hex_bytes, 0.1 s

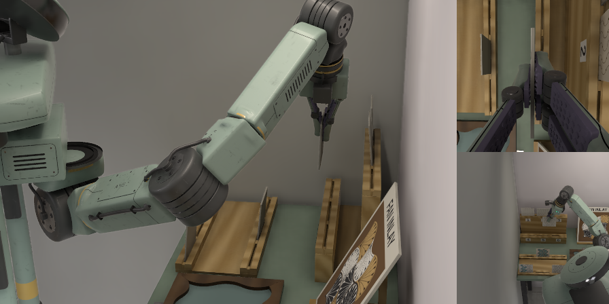R 164 471 1336, 4 91 41, 98 4 -18, 2. Base. Camera 733, -1 36 93, 100 3 0

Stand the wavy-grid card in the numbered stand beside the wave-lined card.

7578BD76E7E67F87F2FFF800800800
